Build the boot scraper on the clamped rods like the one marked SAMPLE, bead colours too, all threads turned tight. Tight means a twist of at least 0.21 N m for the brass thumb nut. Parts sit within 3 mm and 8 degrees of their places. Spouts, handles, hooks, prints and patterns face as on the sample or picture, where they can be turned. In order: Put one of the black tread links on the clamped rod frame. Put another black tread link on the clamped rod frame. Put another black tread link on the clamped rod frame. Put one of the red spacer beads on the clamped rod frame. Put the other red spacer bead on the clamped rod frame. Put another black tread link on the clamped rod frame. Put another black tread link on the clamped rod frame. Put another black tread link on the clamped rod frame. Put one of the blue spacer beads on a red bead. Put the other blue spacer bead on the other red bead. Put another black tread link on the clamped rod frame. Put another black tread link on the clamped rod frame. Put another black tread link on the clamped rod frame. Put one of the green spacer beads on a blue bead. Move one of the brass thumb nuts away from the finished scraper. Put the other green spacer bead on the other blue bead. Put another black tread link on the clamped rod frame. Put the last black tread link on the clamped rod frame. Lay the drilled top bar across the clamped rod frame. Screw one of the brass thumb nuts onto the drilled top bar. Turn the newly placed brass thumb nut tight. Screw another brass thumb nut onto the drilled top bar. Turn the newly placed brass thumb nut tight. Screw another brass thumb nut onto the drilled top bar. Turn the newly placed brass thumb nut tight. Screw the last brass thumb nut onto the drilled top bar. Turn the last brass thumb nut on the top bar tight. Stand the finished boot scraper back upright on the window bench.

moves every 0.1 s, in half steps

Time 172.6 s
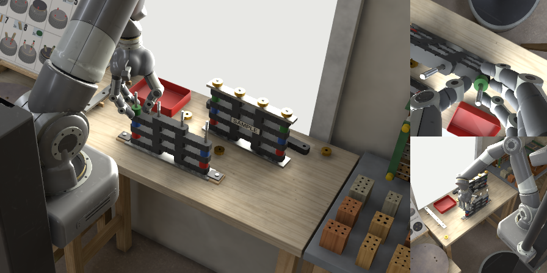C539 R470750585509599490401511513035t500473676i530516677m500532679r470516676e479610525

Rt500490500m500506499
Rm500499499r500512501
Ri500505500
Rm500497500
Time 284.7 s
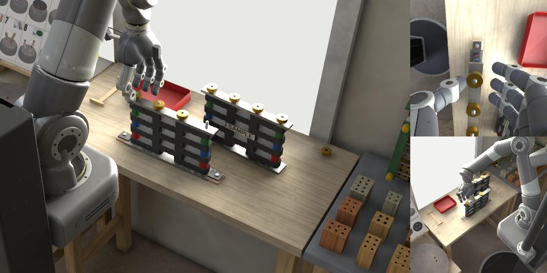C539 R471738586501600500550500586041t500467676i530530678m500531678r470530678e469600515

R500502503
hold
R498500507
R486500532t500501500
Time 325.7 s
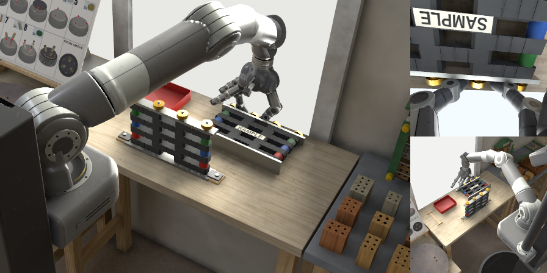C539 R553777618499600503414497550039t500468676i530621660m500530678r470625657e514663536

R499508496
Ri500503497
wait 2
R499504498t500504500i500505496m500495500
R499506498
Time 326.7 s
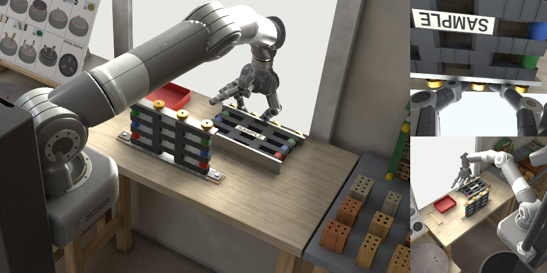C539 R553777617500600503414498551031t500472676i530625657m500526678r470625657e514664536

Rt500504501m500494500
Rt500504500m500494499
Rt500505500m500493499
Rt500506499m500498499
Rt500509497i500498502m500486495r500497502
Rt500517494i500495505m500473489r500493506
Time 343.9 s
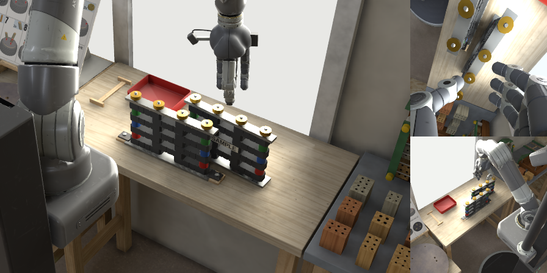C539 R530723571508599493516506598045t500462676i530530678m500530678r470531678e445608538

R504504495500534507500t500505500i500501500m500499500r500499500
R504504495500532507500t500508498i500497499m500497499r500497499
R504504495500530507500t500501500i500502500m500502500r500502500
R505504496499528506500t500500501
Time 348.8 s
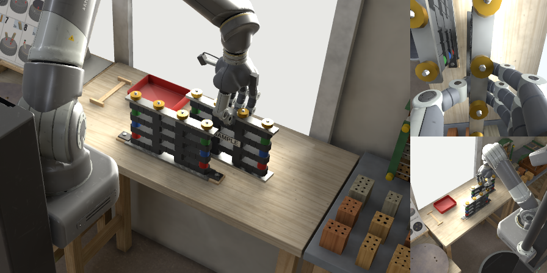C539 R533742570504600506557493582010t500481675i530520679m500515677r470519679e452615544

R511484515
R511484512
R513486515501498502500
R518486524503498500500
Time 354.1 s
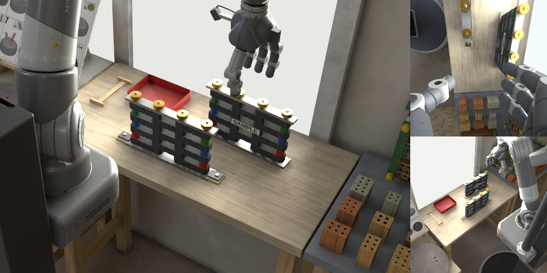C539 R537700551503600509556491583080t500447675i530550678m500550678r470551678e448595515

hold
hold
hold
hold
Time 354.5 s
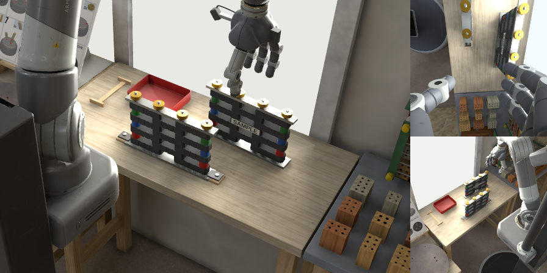C539 R537700551503600509556491583080t500447675i530550678m500550678r470551678e448595515

hold
hold
hold
hold
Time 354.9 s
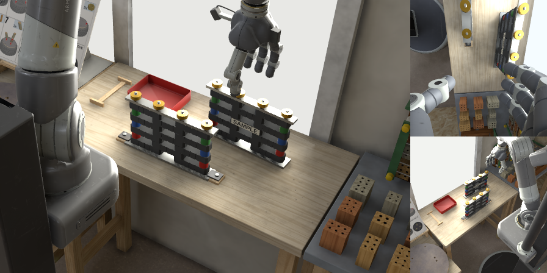C539 R537700551503600509556491583080t500447675i530550678m500550678r470551678e448595515

done
